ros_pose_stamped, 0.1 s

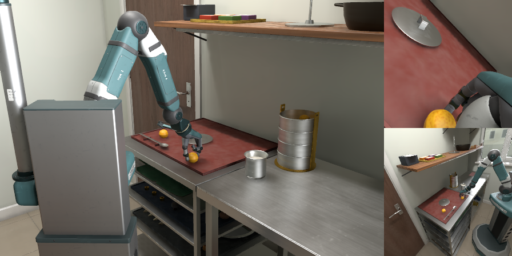R 384 -293 37, 0 0 -100, 72 -70 0, 27, tips 15 17 124, 15 75 125, 6 43 74. Base. Camera -1042 -351 636, 95 4 -32, 4 -100 -2
pose: {position: {x: 0.3838, y: -0.2927, z: 0.0366}, orientation: {x: 0.921, y: 0.389, z: 0.001, w: 0.001}}
gripper: {position: 0.0271}
thumb: {thumb_x: 0.0151, thumb_y: 0.0173, thumb_z: 0.1244}
index: {index_x: 0.0149, index_y: 0.0754, index_z: 0.1253}
middle: {middle_x: 0.0063, middle_y: 0.0433, middle_z: 0.0743}
base: {forward: 0.0000, left: 0.0000, turn_left: 0.000}

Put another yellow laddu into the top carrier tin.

pose: {position: {x: 0.3838, y: -0.2926, z: 0.0368}, orientation: {x: 0.922, y: 0.388, z: 0.000, w: 0.001}}
gripper: {position: 0.0111}
thumb: {thumb_x: 0.0151, thumb_y: 0.0244, thumb_z: 0.1230}
index: {index_x: 0.0158, index_y: 0.0680, index_z: 0.1239}
middle: {middle_x: 0.0063, middle_y: 0.0433, middle_z: 0.0718}
